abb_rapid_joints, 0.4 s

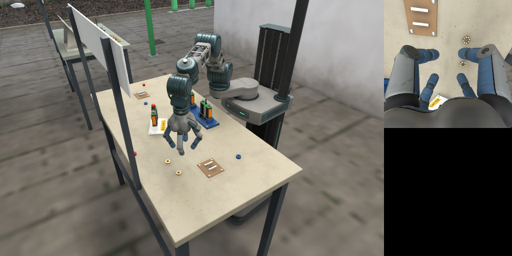R joints 17 -47 37 72 -1 72 75, 623 187 104, -1 0 -100, 71 -71 -1, 61, tips 0 -37 158, 41 0 158, 0 43 158, -44 0 158. Torso joints 574. Base. Camera 1042 828 732, -48 -66 -58, -80 60 -2
MoveAbsJ [16.6,-46.6,37.0,71.7,-0.6,71.9,75.3], vmax, fine, tool0;
g_MoveTo 61.0;
Set_thumb [0.0,-37.4,157.9];
Set_index [40.9,0.0,157.8];
Set_middle [0.0,42.6,158.1];
Set_ring [-44.2,0.0,158.1];
Set_torso [574.0];
Set_base [0.0,0.0,0.0];

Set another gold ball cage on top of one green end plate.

MoveAbsJ [7.1,-35.1,49.8,55.7,0.0,74.4,72.9], vmax, fine, tool0;
g_MoveTo 41.5;
Set_thumb [0.0,-29.7,156.9];
Set_index [29.6,0.0,156.9];
Set_middle [0.0,30.1,157.1];
Set_ring [-29.4,0.0,157.2];
